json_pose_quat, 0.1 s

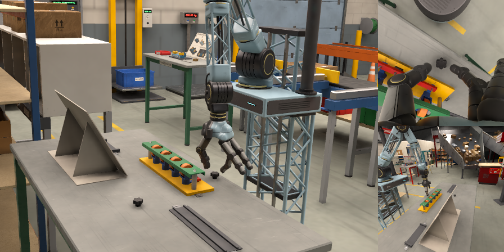R 410 266 52, 1 0 -100, -51 86 -1, 44, tips 0 -34 176, 30 125 157, 0 32 178, -30 125 157. Base. Camera 1297 1668 645, -47 -85 -26, -88 47 3
{"arm": {"position": [0.410, 0.266, 0.052], "rotation": [0.002, -0.266, 0.964, -0.002], "gripper": 0.044, "thumb": [0.000, -0.034, 0.176], "index": [0.030, 0.125, 0.157], "middle": [0.000, 0.032, 0.178], "ring": [-0.030, 0.125, 0.157]}, "base": [0.000, 0.000, 0.000]}

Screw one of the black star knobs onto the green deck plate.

{"arm": {"position": [0.412, 0.267, 0.038], "rotation": [0.000, -0.262, 0.965, 0.001], "thumb": [0.000, -0.035, 0.176], "middle": [0.000, 0.032, 0.179]}}
